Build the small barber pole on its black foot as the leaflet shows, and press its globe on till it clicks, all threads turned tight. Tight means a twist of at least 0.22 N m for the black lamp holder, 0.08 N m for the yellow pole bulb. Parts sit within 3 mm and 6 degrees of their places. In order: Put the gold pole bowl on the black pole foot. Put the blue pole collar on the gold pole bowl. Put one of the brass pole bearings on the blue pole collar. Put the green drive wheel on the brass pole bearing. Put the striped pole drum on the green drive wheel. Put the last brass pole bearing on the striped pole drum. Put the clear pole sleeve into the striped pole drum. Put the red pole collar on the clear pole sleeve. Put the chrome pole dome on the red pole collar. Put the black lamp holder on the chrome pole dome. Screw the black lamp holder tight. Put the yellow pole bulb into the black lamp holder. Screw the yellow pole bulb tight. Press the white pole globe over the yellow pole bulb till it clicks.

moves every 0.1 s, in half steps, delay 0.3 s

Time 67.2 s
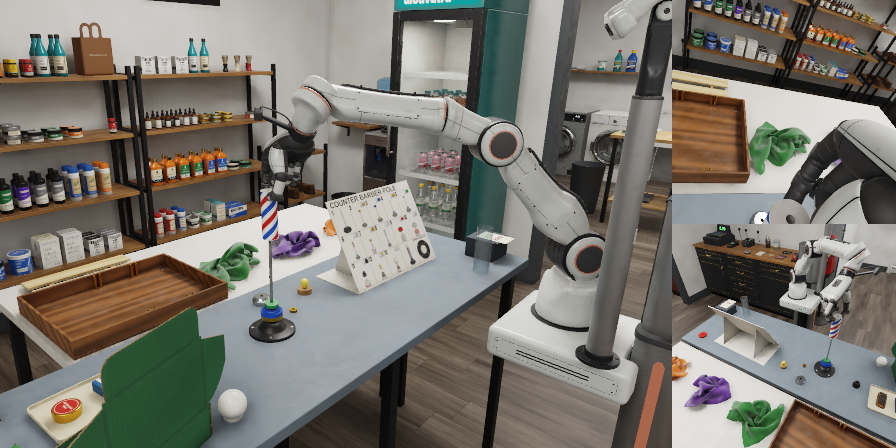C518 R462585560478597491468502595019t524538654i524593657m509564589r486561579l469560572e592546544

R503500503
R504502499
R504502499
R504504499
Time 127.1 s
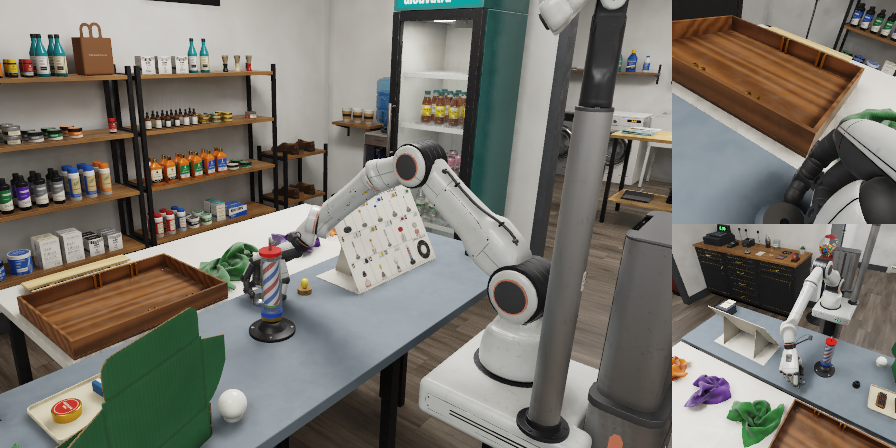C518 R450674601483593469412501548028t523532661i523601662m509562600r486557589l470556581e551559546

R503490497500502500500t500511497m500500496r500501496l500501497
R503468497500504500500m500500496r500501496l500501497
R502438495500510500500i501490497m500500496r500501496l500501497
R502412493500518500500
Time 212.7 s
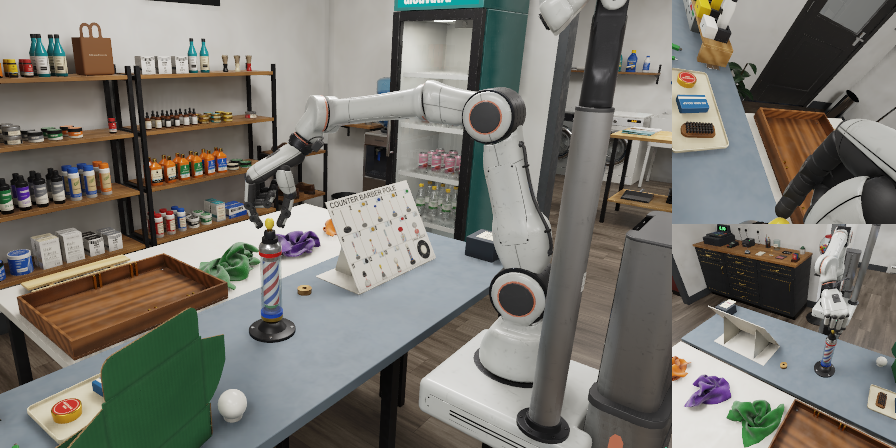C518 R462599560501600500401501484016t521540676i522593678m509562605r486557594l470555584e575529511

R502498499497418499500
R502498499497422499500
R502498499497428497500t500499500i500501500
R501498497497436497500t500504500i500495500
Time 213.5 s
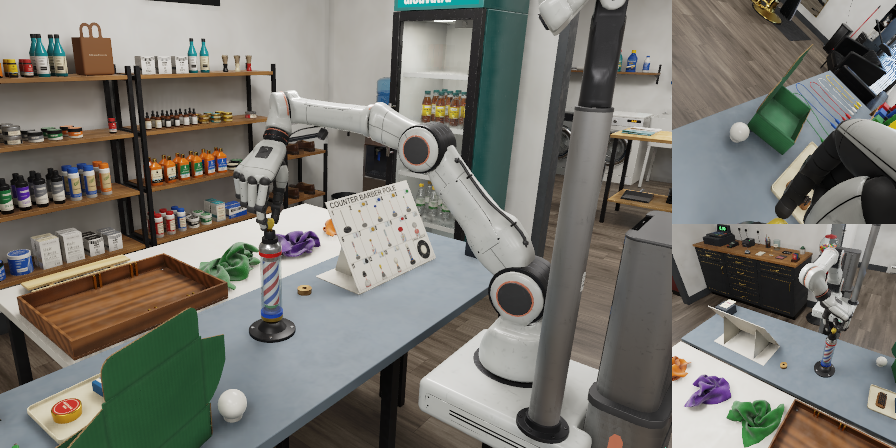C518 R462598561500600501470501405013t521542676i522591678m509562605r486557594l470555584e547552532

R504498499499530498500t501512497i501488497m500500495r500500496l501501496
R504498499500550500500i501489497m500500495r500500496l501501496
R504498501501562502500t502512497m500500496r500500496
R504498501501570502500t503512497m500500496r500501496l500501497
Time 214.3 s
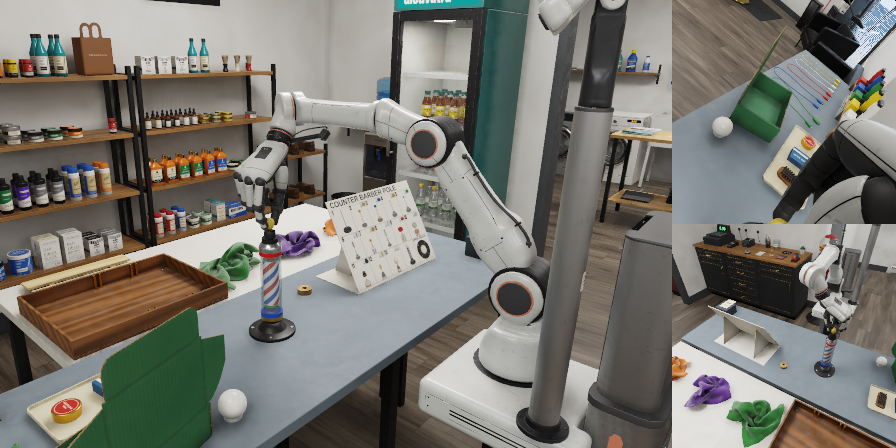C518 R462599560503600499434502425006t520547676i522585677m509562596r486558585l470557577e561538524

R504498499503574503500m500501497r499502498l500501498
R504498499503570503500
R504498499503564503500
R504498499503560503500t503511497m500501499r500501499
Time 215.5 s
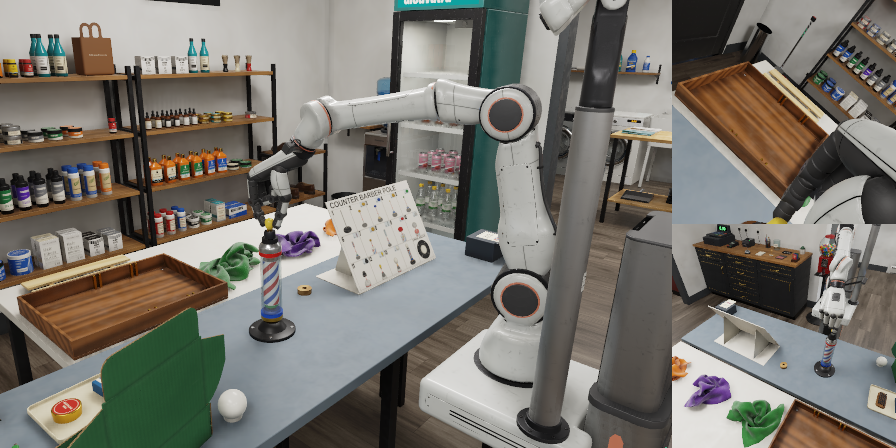C518 R462599561499600497419501559007t521547676i522586677m510564589r486561580l469559572e584525500

R502500499501574497500
R502500499501582497500
R504500499501590497500
R504500499501590497500
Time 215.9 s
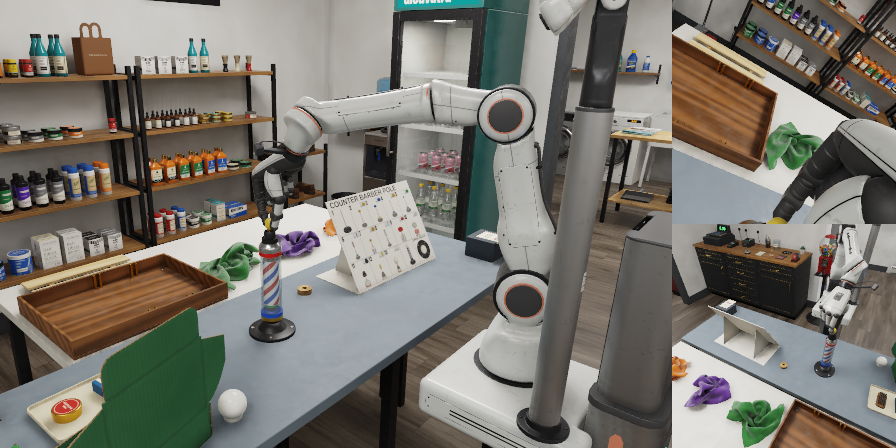C518 R463599561498600498454501589007t521547676i522586677m510564589r486561580l469559572e579526500

R502500499501588497500
R502500499501580496500
R503500501499572496500
R504500501499568498500
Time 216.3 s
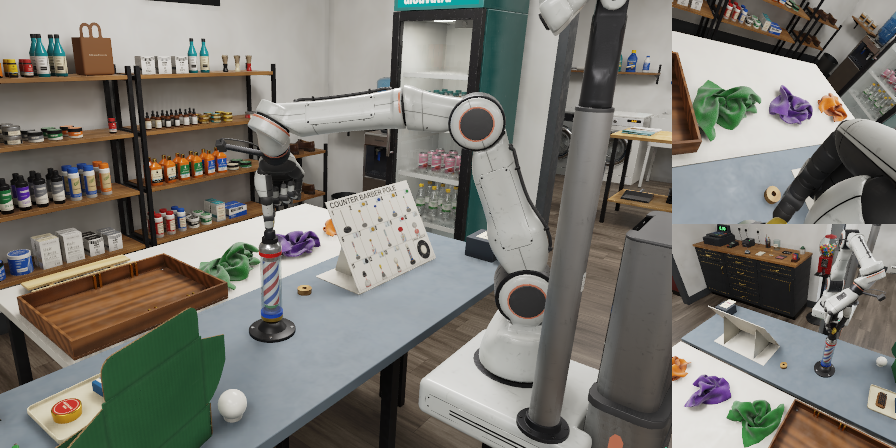C518 R463599561497600500526501597007t522547676i522586677m510564589r486561580l469559572e562532502

R504500501499560498500
R503500501499552498500
R503500501497534499500
hold
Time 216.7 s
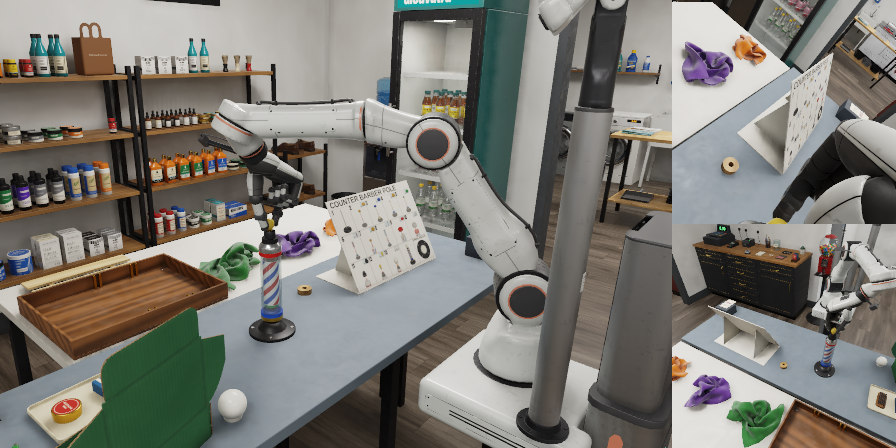C518 R463599560498600501566501575007t522546676i522585677m510564589r486561580l469559572e545543507

hold
hold
R504500501500498500500t502510497i501491497
R504500501500494500500t501504499i501496499
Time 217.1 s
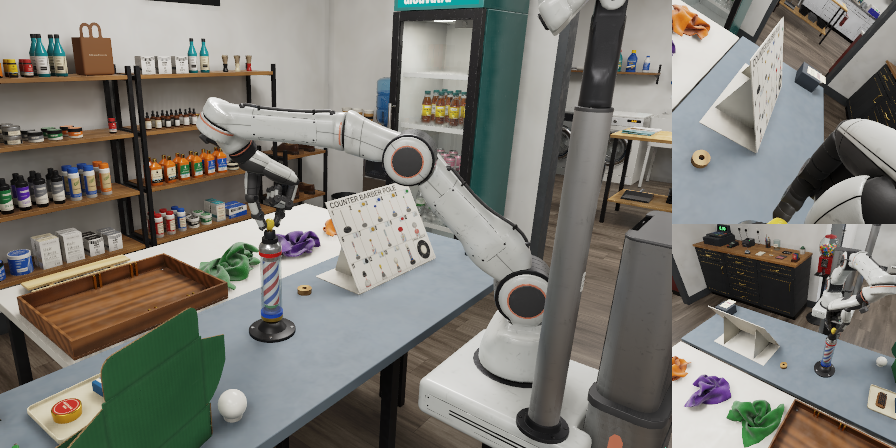C518 R463599560498600501579501561007t521546676i522585677m510564589r486561580l469559572e540548509

R504498501500478500500t500499500i500501500
R504498501500460500500
R504498501500444500500t500499500i500502500
R503498501501434502500t500498500i500503500
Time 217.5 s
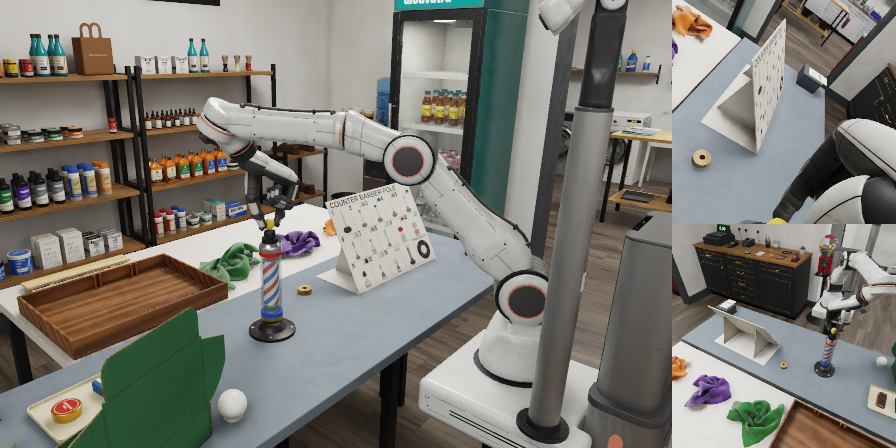C518 R463599560499600501577501564008t521546676i522586677m510564589r486561580l469559572e542546508

R503496501501428504500t500497500
R504496499501422504500
R504496499501416502500i499502500m500500503r500499502l500499502
R502496499499410503500t500499500i499502500m500498507l501498505
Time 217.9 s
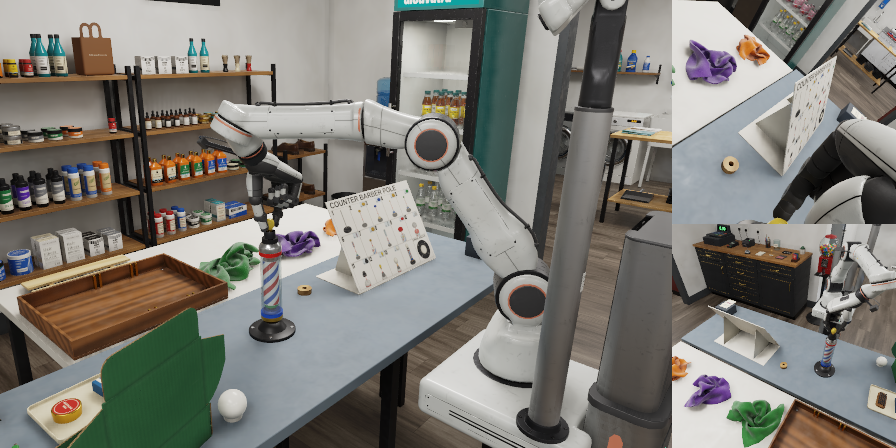C518 R463600561500600500542501591012t521543676i522589677m510564589r486561580l469559572e557535504

R503494501499410504500i499502500m500496508r500498508l502496506
R504494501500414506500i500501500m499500507r500498506l501498507
R504494501500420506500t500499500m499501506
R504494501499430504500m499501507r500500503l500501504
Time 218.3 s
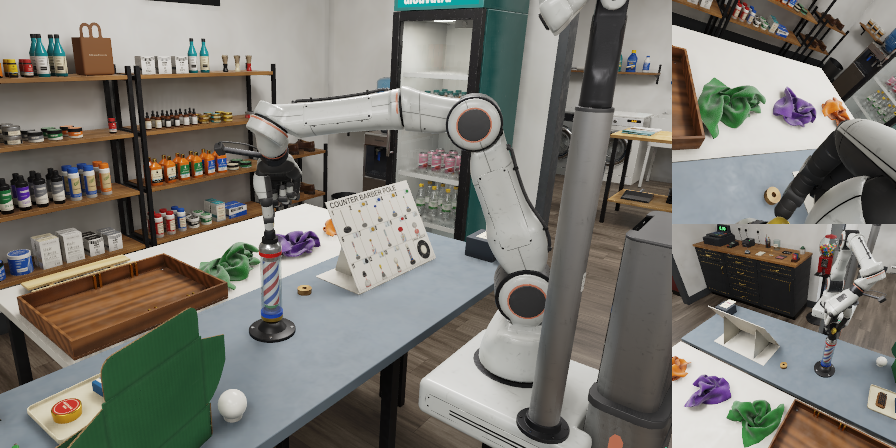C518 R462600561501600498472502596014t521541676i521592677m510561595r486559584l469556577e575527501

R503494501499440504500i500500501m500499505r500500503l501500503
R503496501499444504500m500500503r500500503
R503496501499446504500m500500502r500500503l501499502
R503496501499446503500r500500503l500500501
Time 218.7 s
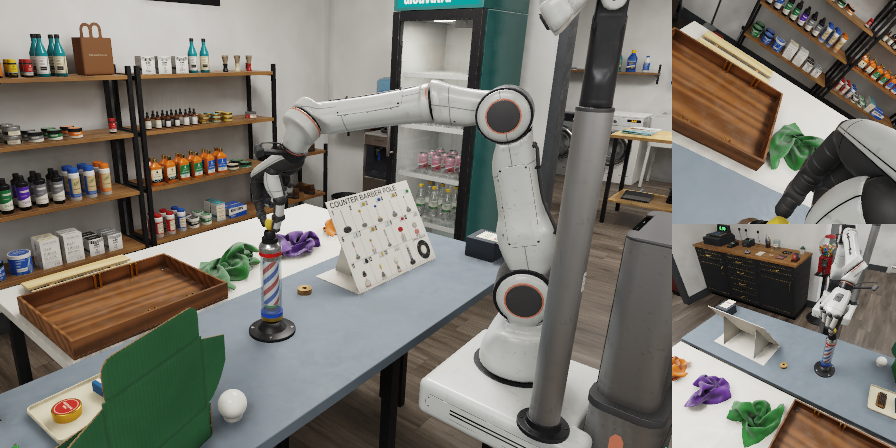C518 R463600561501600499431502572016t521540676i522593678m509562603r486558589l469556582e583525500

R503496501499446503500r500499502
R503498501499444503500
R501496502499444503500
R501496502496440501500
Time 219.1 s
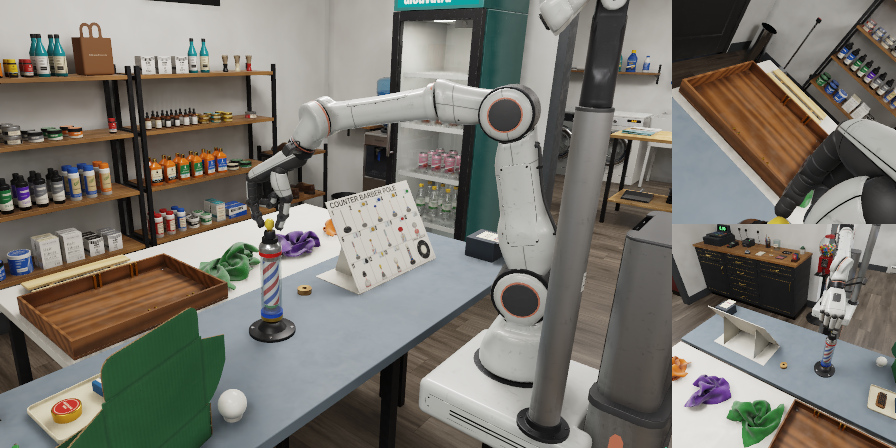C518 R462599560501600499406502534016t521540676i522593679m509561605r486557593l470555585e583525502

R502496499496440501500
R502498499498434501500
R502498499498426501500
R500498500496420501500
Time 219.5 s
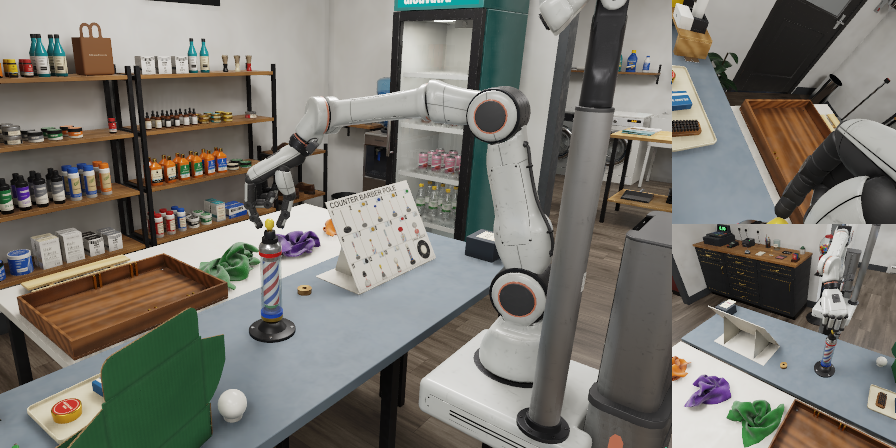C518 R462599561501600499400501496016t521540676i522593679m509561605r486557593l470556584e578528509

R502498499496418499500
R502498499497418499500
R502500499497424499500
R504500499497428497500t500499500i499498499
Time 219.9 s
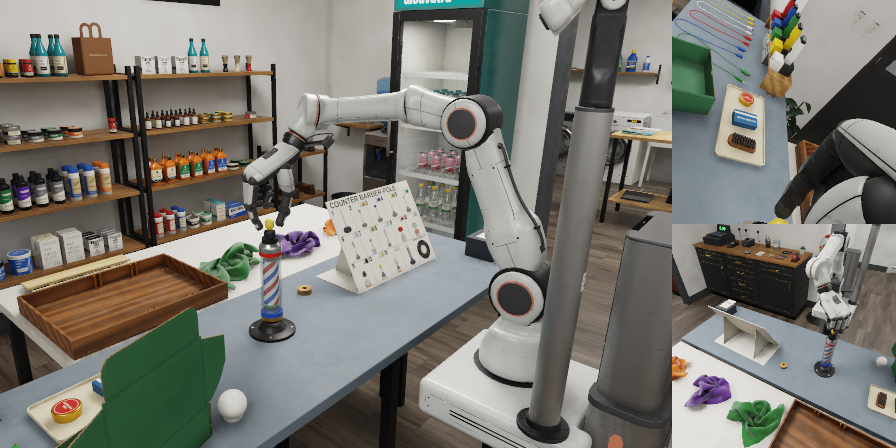C518 R462599561501600500417501444016t521540676i522593679m509561605r486557593l470556584e565535521

R503498497497436497500t500505500i500493499
R501498497499446496500t500510501i500494500
R503500497499464496500
Rt500504500i500501500
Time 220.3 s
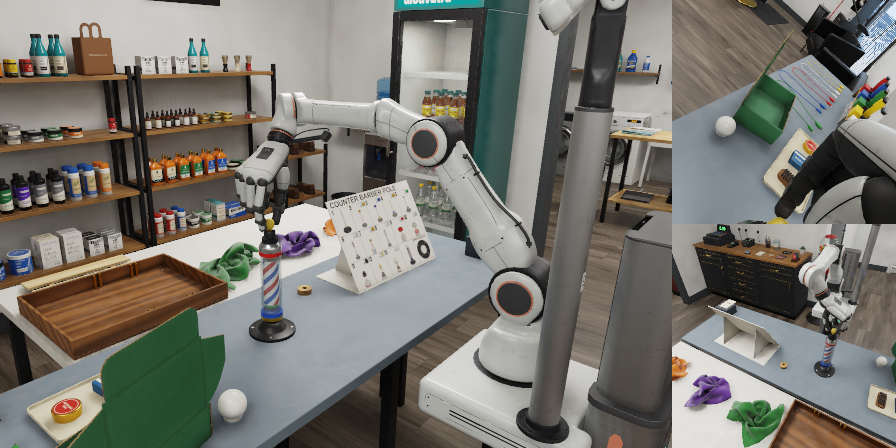C518 R462599561500600501460501408015t521540676i522592678m509561605r486557593l470556584e550549531

R504500499499508498500t501502498i501495498
R504500499499530498500t501508497i501490497m500500496r500501497l501500497
R504498499499550498500t502513496i502486496r500500496l501501496
R504496499500562500500t502514496m500500495r500500496
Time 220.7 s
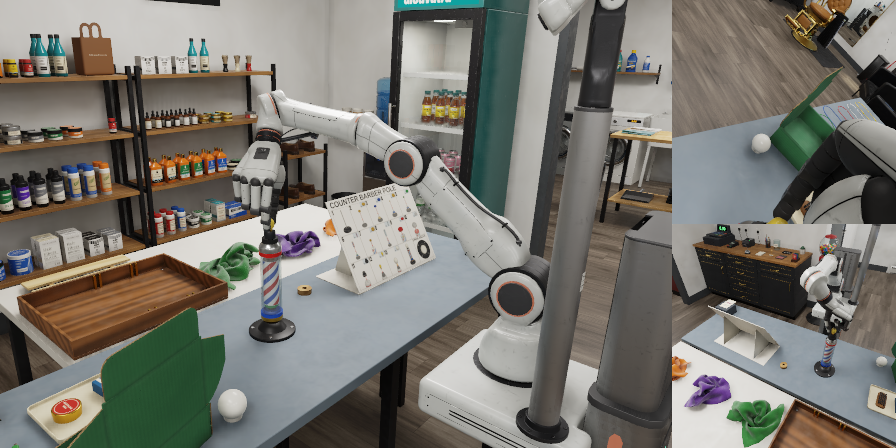C518 R462599561501600501479501402007t521546677i522588678m509561605r486557593l470556584e546554533

R504496501501570502500m500500495r500500496l501501496
R504496501501578504500t503514496r500500496
R504496501501582504500m500500496r500501496l500501497
R504496501501582504500m500500496r500501496l500501497
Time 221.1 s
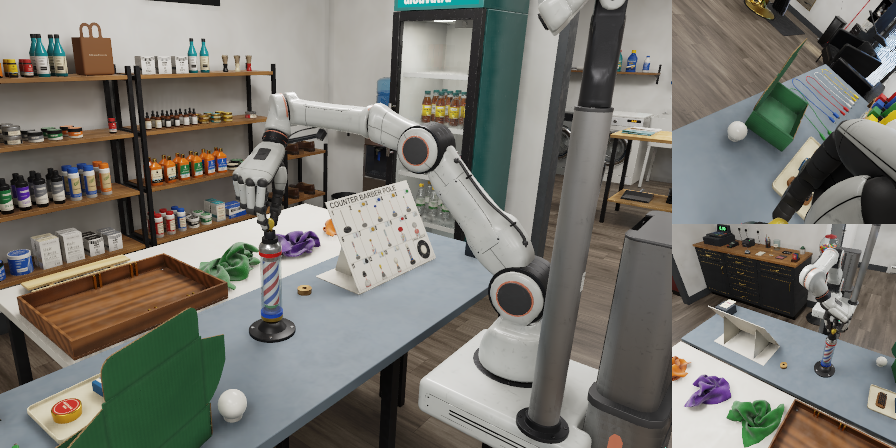C518 R462600560504600500445502417006t520547676i522585677m509562600r486557589l470557580e557542527

R504498501503578503500
R504496499503574503500m500500496r499501496l500501497
R504496499503568503500
R504498499503562503500m500501496r499501497l500501497
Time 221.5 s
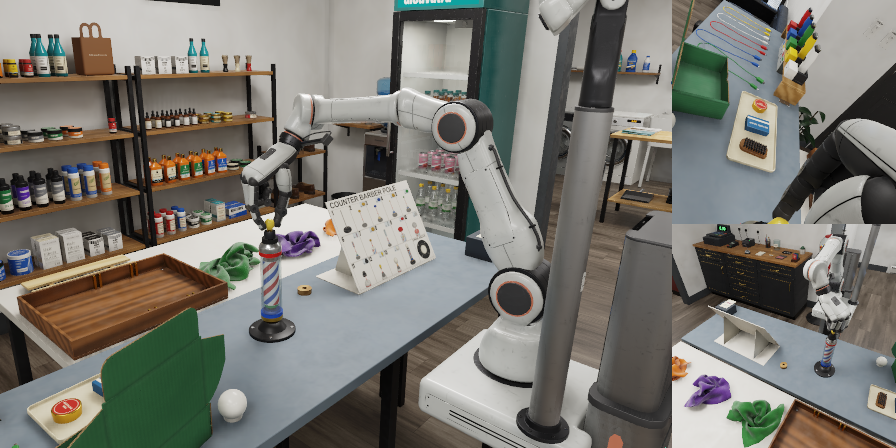C518 R462600561503600498407502463006t520547676i522586678m509562595r486558584l470558576e572530514

R504498499503560503500
R504498499503556501500m500502498r500502499
R504498499502556499500
R504498499504554499500
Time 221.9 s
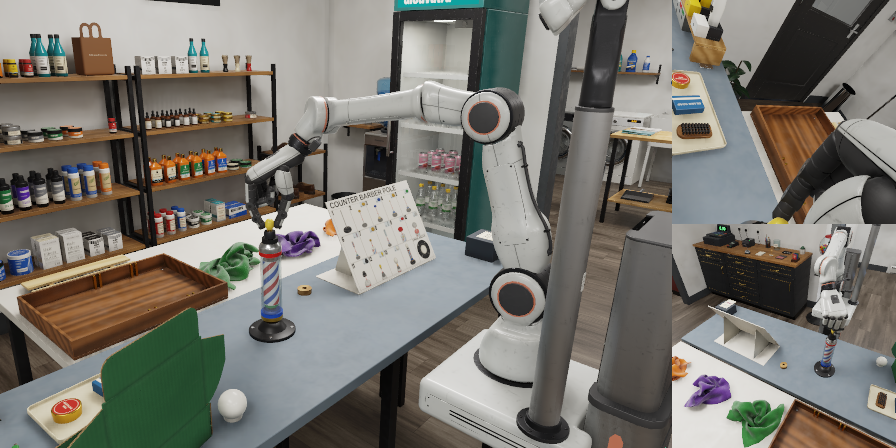C518 R462600561501600497401501511006t520547676i522586678m509563590r486559580l469559573e581526505

R504498499504554499500
R504498499502556499500
R504498499502556499500
R504498499502556499500t503513497i501488497r499501499
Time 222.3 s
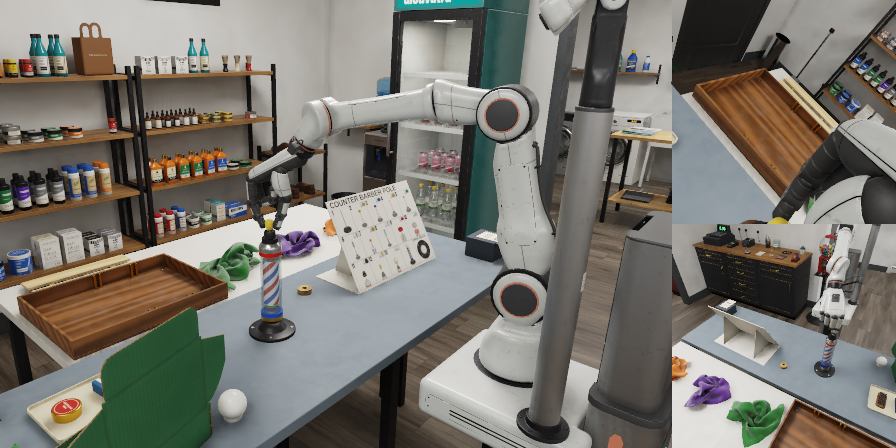C518 R462600561500600497416501554007t521547676i522586678m509564589r486560580l469559572e584525501

R504498499502566499500
R504498499501576497500
R502500499501584497500
R502500499501590497500
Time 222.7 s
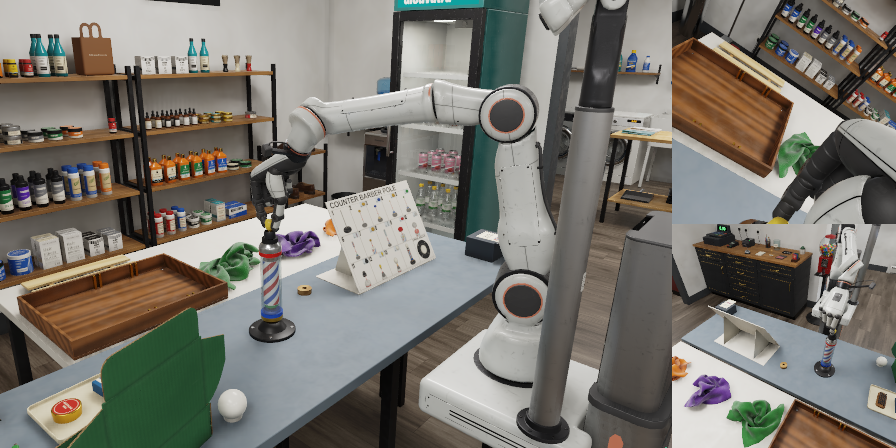C518 R463600561498600498442501581007t521547676i522586678m509564589r485561579l469559572e582525500

R502500499501590496500
R502500499501586496500
R503500501501580496500
R503500501499576498500
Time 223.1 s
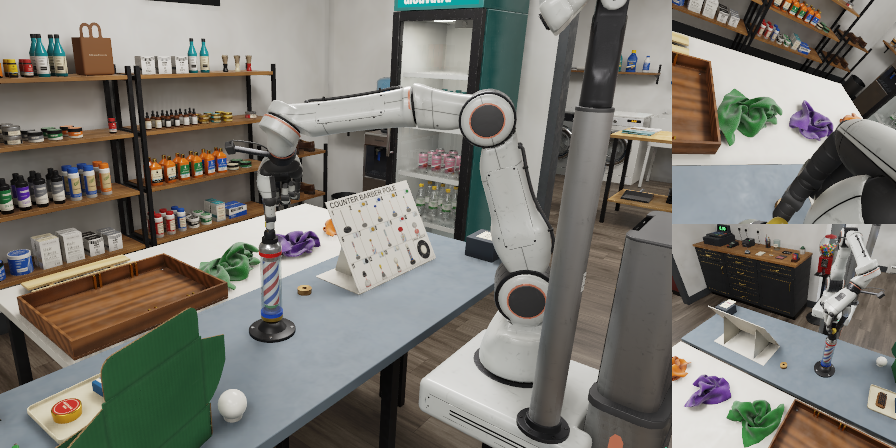C518 R463600561497600499510501599007t522547677i522586678m509564589r485561579l469559572e566530502

R504498501499570498500
R504498501499562496500
R503500501499550496500
R503500501499530498500
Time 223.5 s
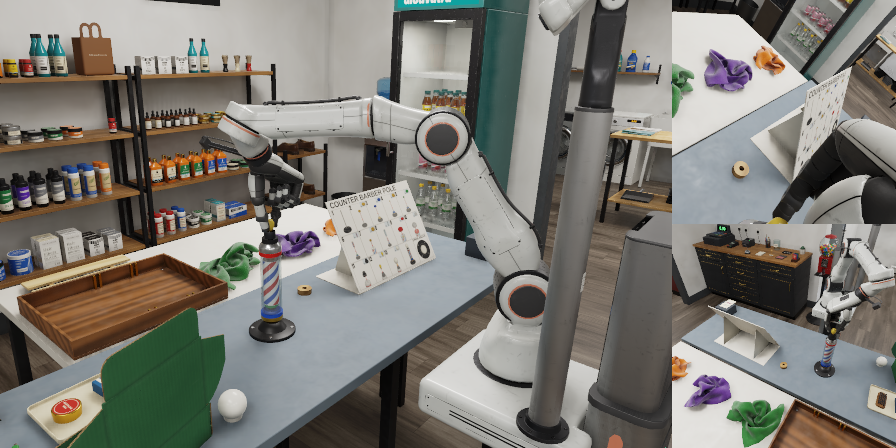C518 R463600560497600501562501578007t522547677i522586678m509564589r485561579l469559572e548541506

hold
R504500501498502501500
hold
hold
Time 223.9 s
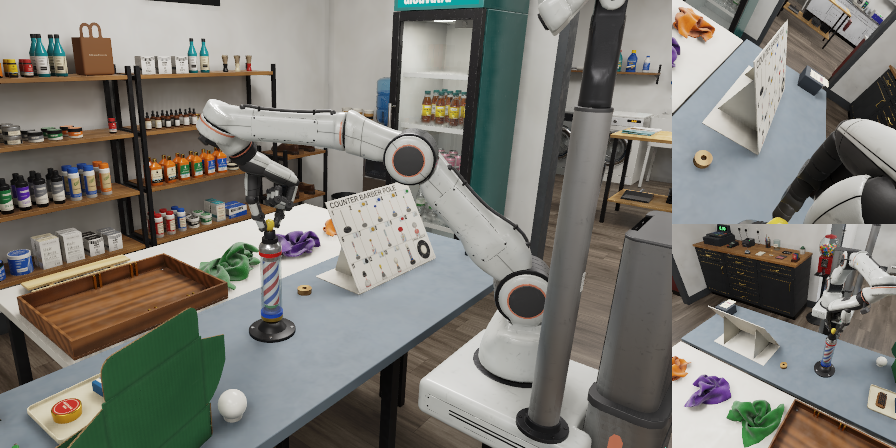C518 R462600560499600501579500561007t522547677i522586678m509564589r485561579l469559572e540549509

R504498501500498500500t501511497i501491497
R504498501500494500500t501504499i501496499
R504498501500478500500t500499500i500501500l500500501
R504498501502462499500t500499500i500501500l500500501
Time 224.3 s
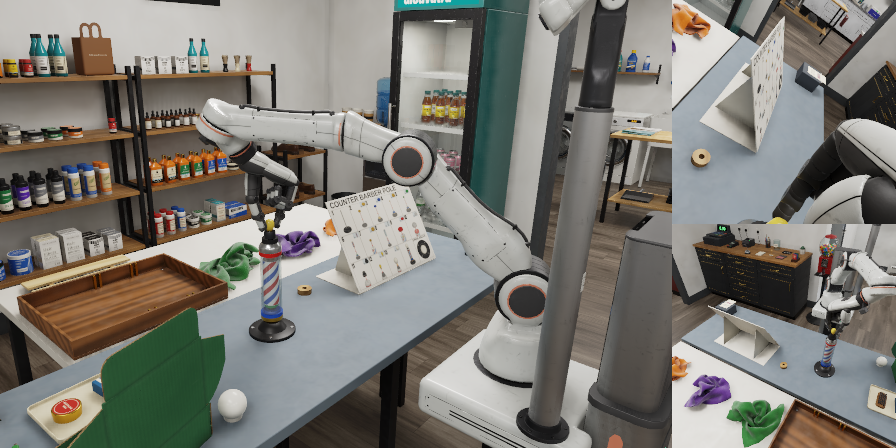C518 R463600560498600501579501562007t522547677i522586678m509564589r485561579l469559572e540548509

R504498501502444499500t500499500i500502500l501500500
R504498501501434502500t499498500i499503500l501500500
R504496499501426502500t499495500i499505500m500499502r500499501l501499501
R504494499501420502500t499495499i499505500m500497505r500498506l501497504
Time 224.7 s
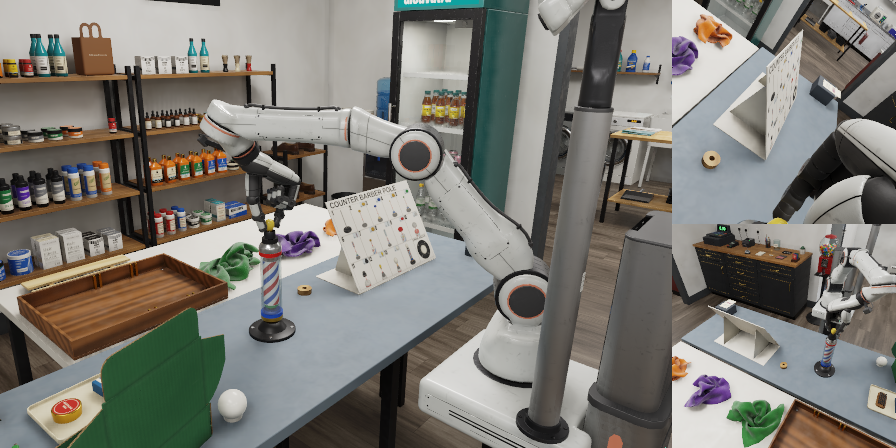C518 R463600561500600501560500580010t522544677i522587678m509564589r485561579l468559572e548541506

R502494499501416504500m500496508r500498505l502496505
R502496499501410504500t500499500m499499509r500498509l501498507
R504496499501410504500t500501500
R504494499501416504500m500500503r500499506l501499504
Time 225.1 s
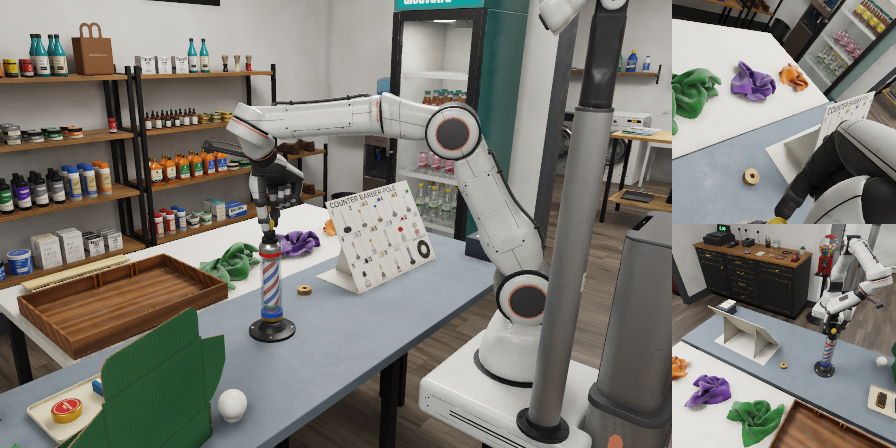C518 R463600561500600500505500600017t521539676i521593678m510561595r485559584l469556576e566530502

R504494501501422504500m500500503l501500502
R503494501499432504500m500500503r500500503l501500503
R503496501499438504500m500500503
R503496501499444504500m500501503
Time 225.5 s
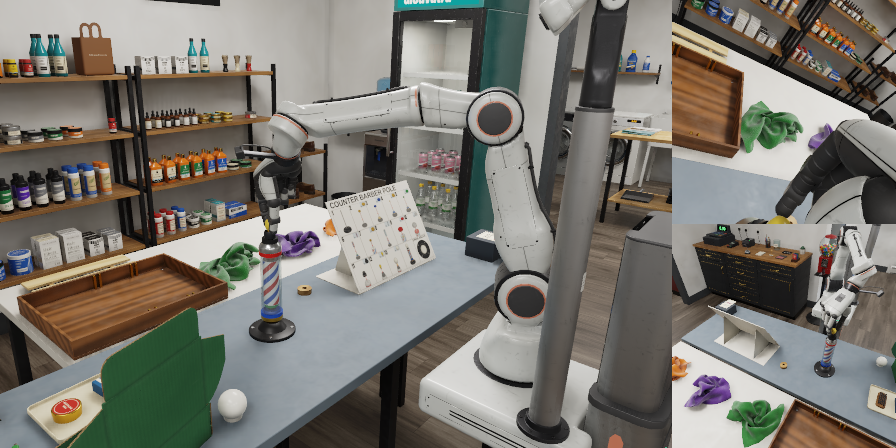C518 R463600560501600500451500587016t521540676i521594678m509561600r486557591l470555582e581525500

R503494503499446503500
R505496502501448502500
R503496501499448503500
R502498499499448503500
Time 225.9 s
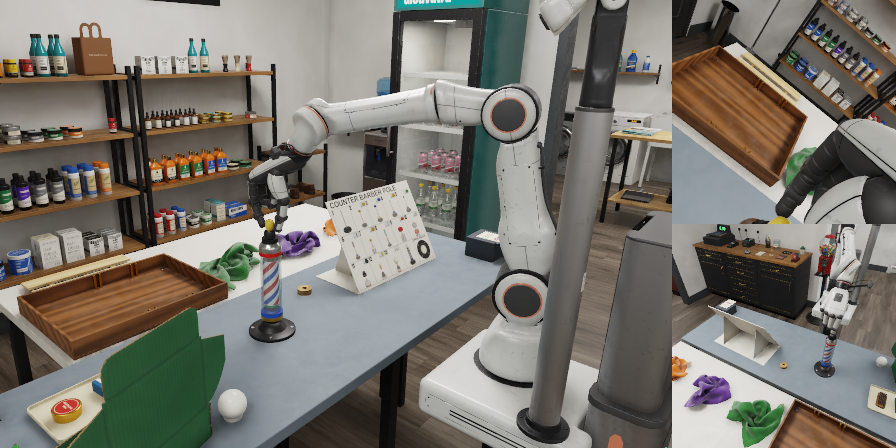C518 R462600560500600501417500557016t521540676i521594678m509561604r486557594l470555584e585525500

R501498502499446503500
R503496501498444501500
R503496501498442501500
R502496499498436501500
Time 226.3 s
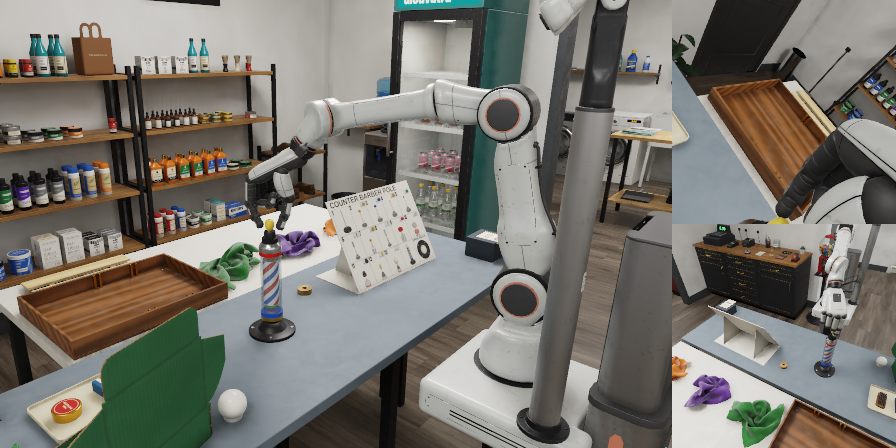C518 R463600560500600501402500520017t521540676i521594678m509561605r486557594l470555584e583526504

R502498499498432501500
R502498499498426501500
R502498499497420499500
R502498499497416497500
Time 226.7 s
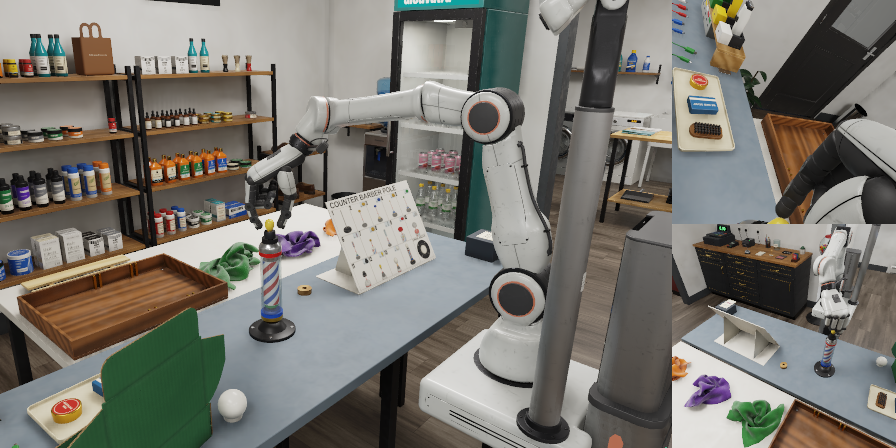C518 R462599560499600502403500475017t521540676i521594678m509561605r486557594l470555584e575529512

R502498499497420497500
R502498499497426497500
R504498499497434497500t500503500i500495500
R503500497497444497500t500509500i501490500
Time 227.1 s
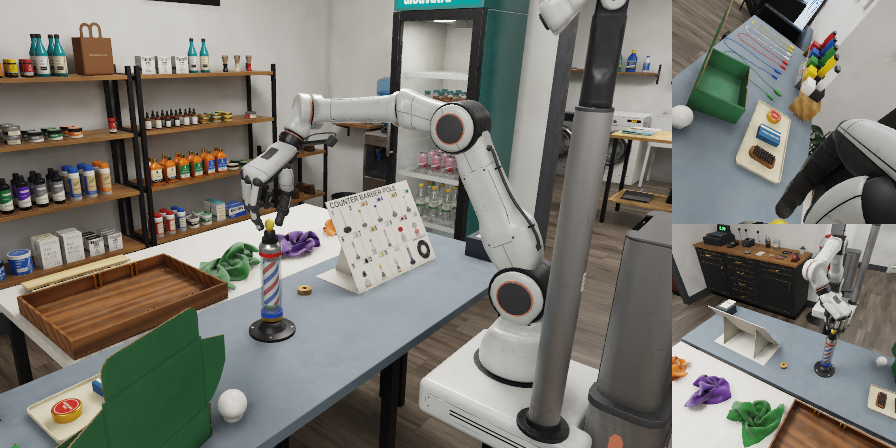C518 R462599560499600502439500421017t521540676i521594678m509561605r486557594l470555584e560539525

R501500497497456497500t500502500i500497499
R502500499499476496500i500498500
R504500499499498496500t500502499i500497499
R503498497499522498500t501510498i502490498m500500498r500500497l500501498
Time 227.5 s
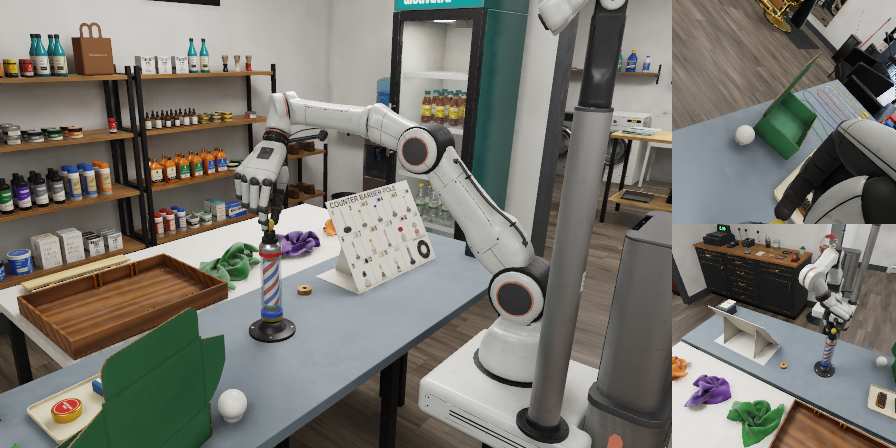C518 R463599560498600500474500403008t522545677i522587678m509562605r486557594l470555584e548552532

R504498499500540500500t501516496i502484495m500499495r500500496l501500496
R504496499500558500500t502517495i503483495r500500496l501501496
R503496501500566500500m500500495r500500496l501501496
R504496501501574502500m500500495r500501496l501501496
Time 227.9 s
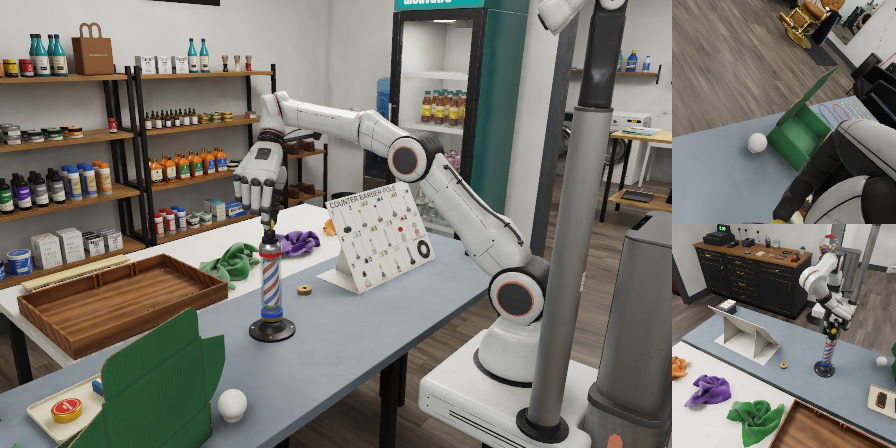C518 R462599560500600500470500405007t521545676i523585678m509562604r486557592l470556583e550549531

R504498501501582504500i502485495m500500496r500501496
R504498501501584504500m500500496r500501496l500501497
R504498501503582503500m500500496r500501496l500501497
R504498501503578503500m500500496r500501496l500501497
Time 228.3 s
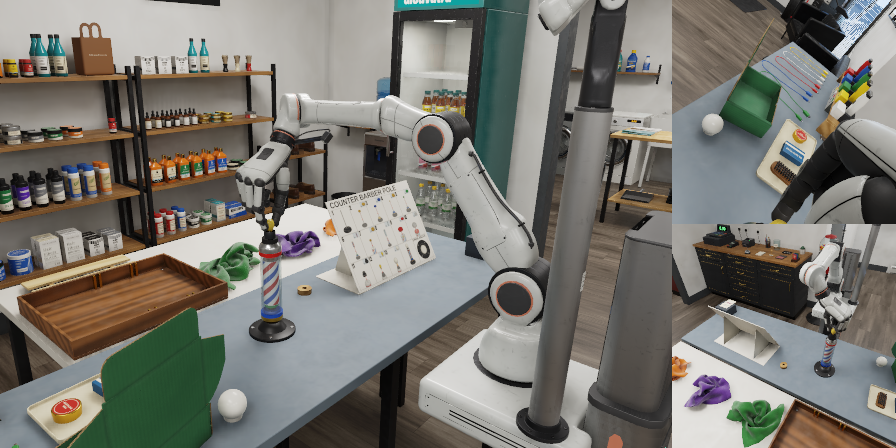C518 R462599560502600499427501432005t520546676i523584678m509561597r486558586l470557577e565535521

R506498500503570503500t503516496m500501496r500501497l500501498
R506498500503564503500
R506498500504560501500m500502498r499502498l500501499
R506498498504556499500
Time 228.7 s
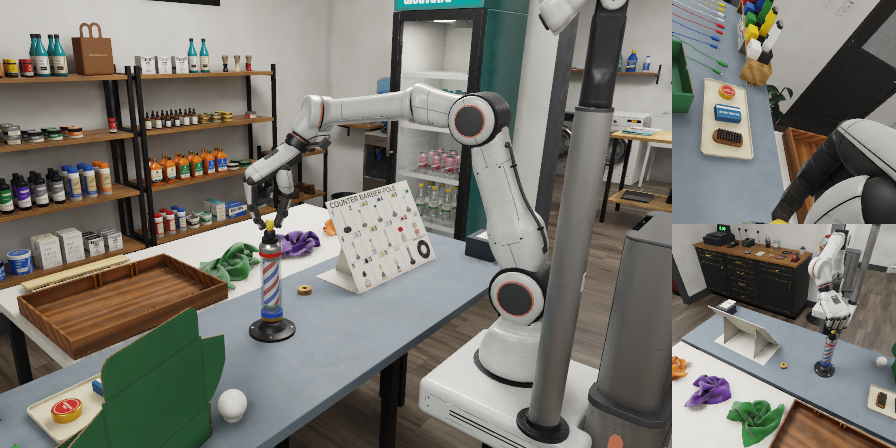C518 R462600560501600499401501484005t521546676i523585678m510562592r486559582l469558574e578528509

R506500500502554499500
R506500500503554501500
R506500498502554499500
R506500498502554499500
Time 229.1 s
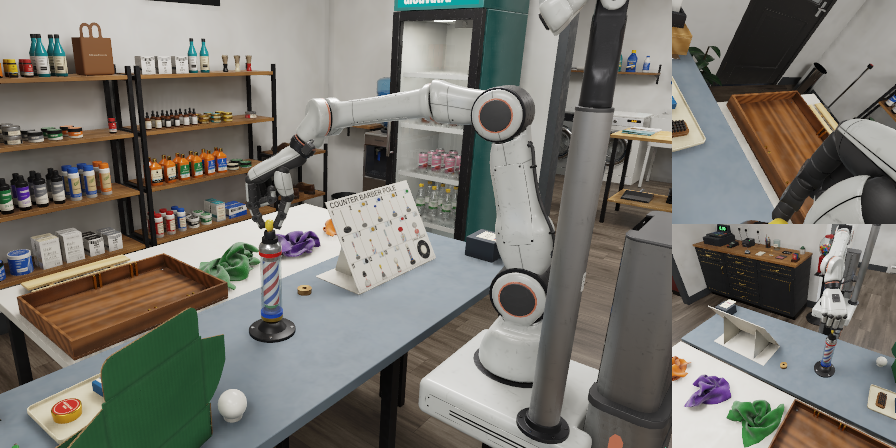C518 R462599560500600499404501527006t521547676i523586678m510564589r485560580l469559572e584525502

R504500499502552499500
R506500498501556497500
R506500500501564497500
R504500501503570497500
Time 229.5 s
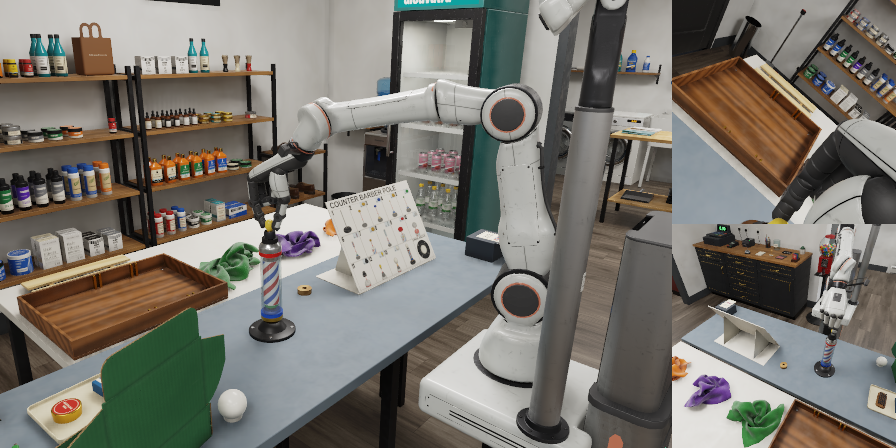C518 R462599560499600499422500563006t522548676i523586678m510564589r485560580l469559572e585525500

R506500498503562497500
R504500499501550497500
R504500501499530498500
hold
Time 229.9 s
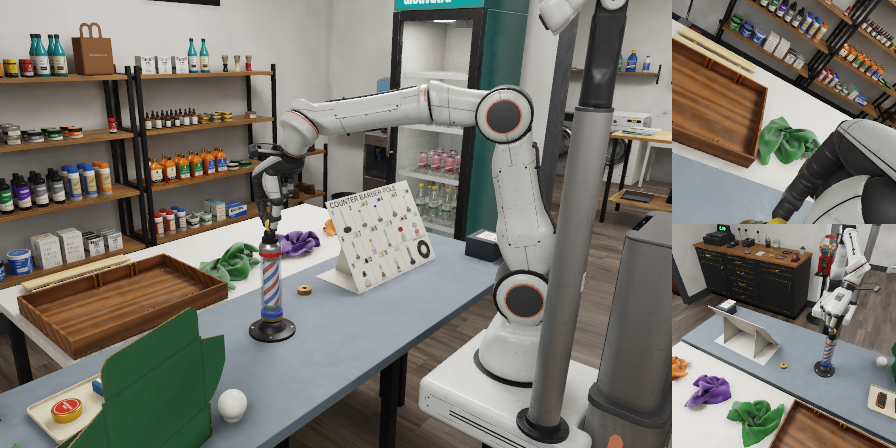C518 R462600560499600500460500591006t522548676i523586678m510564589r485560580l469559572e578526500

hold
R506498500501518497500
R506498500499536498500
R506500500499544498500
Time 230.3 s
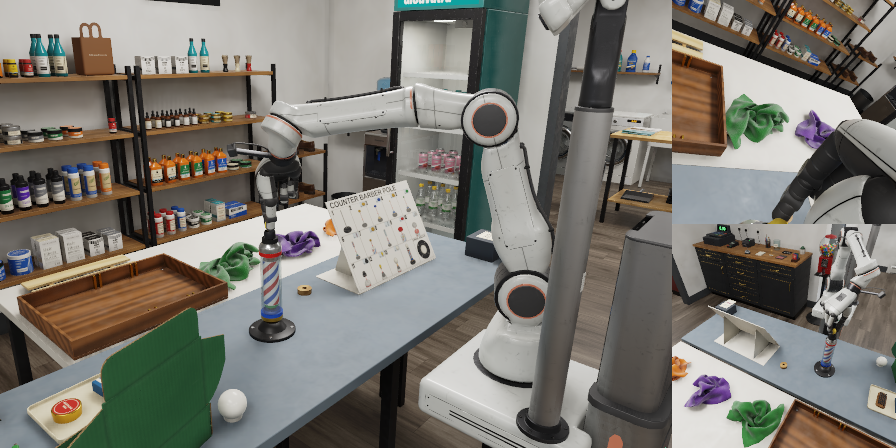C518 R462600560499600500477500597006t522547676i523586678m510564589r485560580l469559572e575527500

R506500500499544498500
R506500498499544498500
R506500500499546498500t504514495r500501499
R508498497499544498500
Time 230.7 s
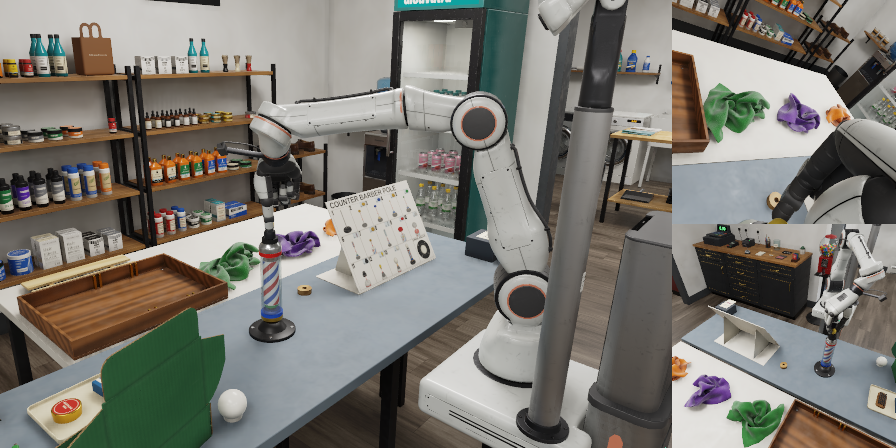C518 R462599560500600500501500600006t521547676i523586678m510564589r485560580l469559572e566530501

R504498499499544498500
R504498499499544498500
R502498499499542498500
R502498499499542498500t507515496
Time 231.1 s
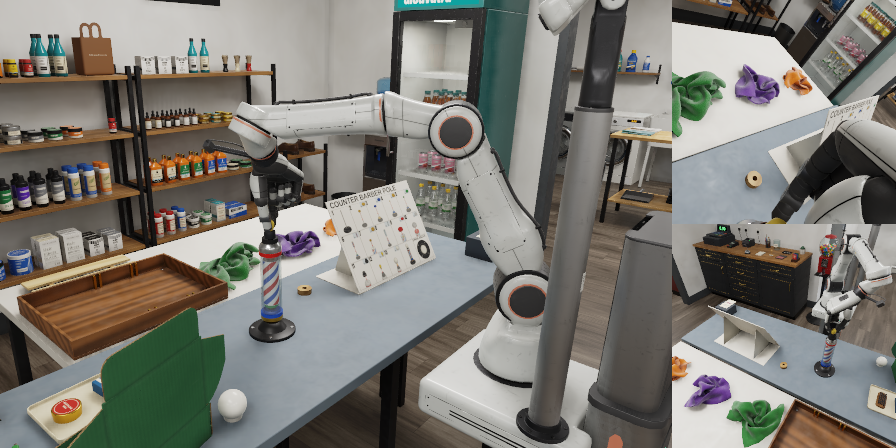C518 R463600560500600500534500594006t521547676i523585678m510564589r486561579l469559572e556535503

R502498499499544498500
R501498502499544498500
R501498502500540500500
R501498502498524501500
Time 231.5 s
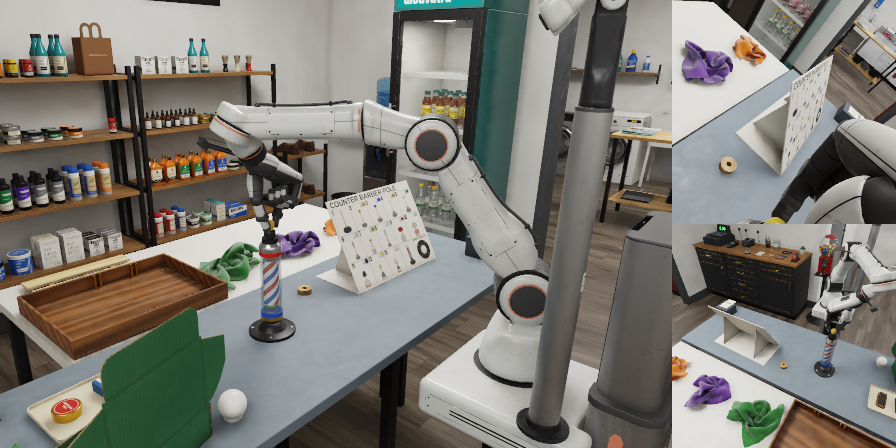C518 R463600560500600501565499576005t519548675i523585678m510564589r486561579l469559572e546543506

hold
hold
Rt510514496
R502498499
